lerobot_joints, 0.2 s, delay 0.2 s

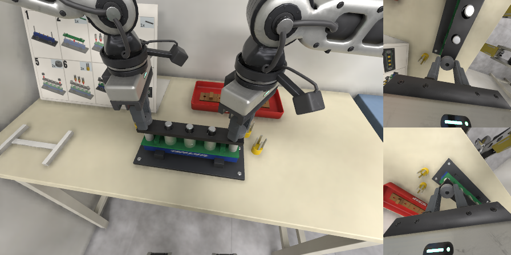R joints 97 35 -87 119 -82 94 -143, 350 -94 977, 0 0 -100, -73 68 0, 31. L joints 130 28 -126 114 -61 65 157, 381 109 978, 0 0 -100, -100 1 0, 31. Torso joints 381. Base. Head 1 49. Camera 118 1 1251, 65 1 -76, 1 -100 0
{"right_j1.pos": 96.7, "right_j2.pos": 35.2, "right_j3.pos": -86.8, "right_j4.pos": 119.1, "right_j5.pos": -81.5, "right_j6.pos": 93.6, "right_j7.pos": -142.7, "right_grip.pos": 28, "left_j1.pos": 129.9, "left_j2.pos": 28.1, "left_j3.pos": -126.3, "left_j4.pos": 113.6, "left_j5.pos": -61.3, "left_j6.pos": 65.3, "left_j7.pos": 156.9, "left_grip.pos": 28, "t1.pos": 380.9, "forward.pos": 0.0, "left.pos": 0.0, "turn_left.pos": 0.0, "pan.pos": 0.8, "tilt.pos": 49.1}

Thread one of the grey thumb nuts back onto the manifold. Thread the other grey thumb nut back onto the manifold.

{"right_j1.pos": 96.4, "right_j2.pos": 35.3, "right_j3.pos": -87.3, "right_j4.pos": 119.2, "right_j5.pos": -82.1, "right_j6.pos": 93.0, "right_j7.pos": -136.5, "right_grip.pos": 0, "left_j1.pos": 128.6, "left_j2.pos": 28.3, "left_j3.pos": -125.6, "left_j4.pos": 113.6, "left_j5.pos": -62.5, "left_j6.pos": 65.5, "left_j7.pos": 151.5, "left_grip.pos": 0, "t1.pos": 380.6, "forward.pos": 0.0, "left.pos": 0.0, "turn_left.pos": 0.0, "pan.pos": 0.8, "tilt.pos": 49.1}
